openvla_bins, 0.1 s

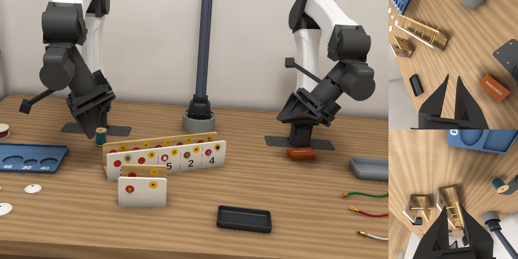R -243 4 938, 36 78 51, -35 -39 85, 30. L 225 -30 1034, -62 74 27, 64 27 72, 20. Camera 509, 6 -91 -41

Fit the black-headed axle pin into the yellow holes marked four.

128 126 127 128 128 128 101 128 128 128 128 128 128 67
